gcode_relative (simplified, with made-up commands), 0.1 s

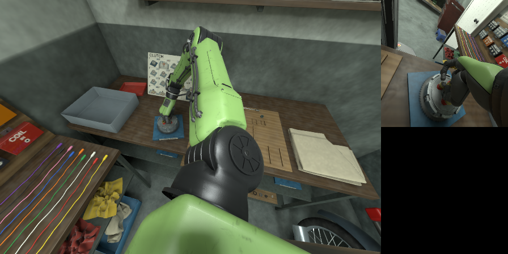R 392 -473 94, 1 -4 -100, 20 98 -4, 0, tips 9 36 105, 28 57 108, 7 44 70, -10 41 62. Base. Head -66 52. Camera 80 -69 663, 25 -56 -79, -91 -41 0

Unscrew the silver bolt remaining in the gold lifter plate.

G91 G1 X0.0 Y0.0 Z0.0 A0.0 B0.0 C0.0 S3.8
M100 (thumb) 3.5 -0.9 -0.1
M100 (index) -3.3 0.4 0.2
